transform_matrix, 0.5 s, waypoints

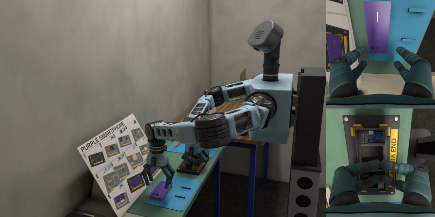R 364 42 825, 0 -28 -96, -100 0 0, 0, tips 19 -7 108, 19 7 108, -19 10 110, -19 -10 109. L 427 342 874, 0 0 -100, -100 -4 0, 63, tips 19 40 131, 19 -40 131, -19 -40 131, -19 40 131. Base. Camera -43 1345 1512, 38 -88 -29, -92 -39 -4
right matrix: -0.004 -1.000 0.000 0.364 -0.961 0.004 -0.278 0.042 0.278 -0.001 -0.961 0.825; gripper: 0.000; thumb: 0.019 -0.007 0.108; index: 0.019 0.007 0.108; middle: -0.019 0.010 0.110; ring: -0.019 -0.010 0.109
left matrix: 0.036 -0.999 0.005 0.427 -0.999 -0.036 -0.003 0.342 0.003 -0.005 -1.000 0.874; gripper: 0.063; thumb: 0.019 0.040 0.131; index: 0.019 -0.040 0.131; middle: -0.019 -0.040 0.131; ring: -0.019 0.040 0.131
base: 0.000 0.000 0.000

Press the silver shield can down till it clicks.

right matrix: -0.004 -1.000 0.000 0.364 -0.961 0.004 -0.278 0.042 0.278 -0.001 -0.961 0.824; gripper: 0.012; thumb: 0.019 -0.014 0.109; index: 0.019 0.014 0.109; middle: -0.019 0.014 0.109; ring: -0.019 -0.014 0.109
left gripper: 0.064; index: 0.019 -0.039 0.131; middle: -0.019 -0.039 0.131; ring: -0.019 0.039 0.131
base: 0.000 -0.001 0.000
